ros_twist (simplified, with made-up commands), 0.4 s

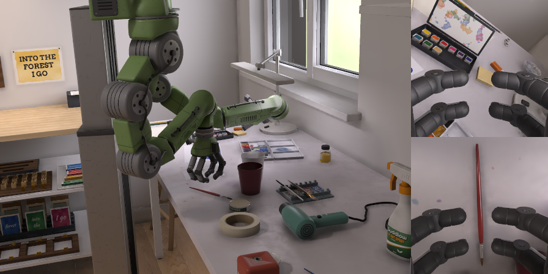R 206 -51 46, 0 0 -100, 71 70 0, 23, tips 18 -20 131, 18 20 131, -18 20 131, -18 -20 131. L 390 466 120, -37 86 -34, 72 50 49, 21, tips 18 18 130, 18 -18 131, -18 -18 131, -18 18 131. Base. Camera 170 -1657 649, 2 96 -27, 100 -4 -5

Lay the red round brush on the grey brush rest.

right_twist: {linear: {x: -0.002, y: 0.002, z: -0.079}, angular: {x: 0.00, y: 0.00, z: 0.02}}
right_gripper: {position: 0.024}
right_thumb: {thumb_x: 0.000, thumb_y: 0.000, thumb_z: 0.000}
right_index: {index_x: 0.000, index_y: 0.000, index_z: 0.000}
right_middle: {middle_x: 0.000, middle_y: 0.000, middle_z: 0.000}
right_ring: {ring_x: 0.000, ring_y: 0.000, ring_z: 0.000}
left_twist: {linear: {x: 0.000, y: 0.000, z: 0.000}, angular: {x: 0.00, y: 0.00, z: 0.00}}
left_gripper: {position: 0.021}
left_thumb: {thumb_x: 0.000, thumb_y: 0.000, thumb_z: 0.000}
left_index: {index_x: 0.000, index_y: 0.000, index_z: 0.000}
left_middle: {middle_x: 0.000, middle_y: 0.000, middle_z: 0.000}
left_ring: {ring_x: 0.000, ring_y: 0.000, ring_z: 0.000}
cmd_vel: {linear: {x: 0.000, y: 0.000}, angular: {z: 0.000}}
